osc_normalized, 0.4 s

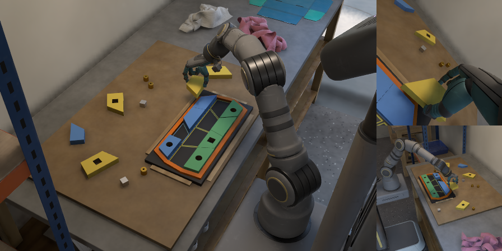R 480 -294 934, -3 -1 -100, 100 8 -3, 32, tips 13 9 104, 13 69 105, 5 38 53. Base. Camera -35 696 1798, 35 -64 -69, -87 -49 1

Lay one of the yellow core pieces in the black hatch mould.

[-0.394, 0.034, -0.066, 0.000, 0.053, -0.085, 0.57, 0.000, 0.000, 0.000, 0.000, 0.000, 0.000, 0.000, 0.000, 0.000, 0.000, 0.000, 0.000]
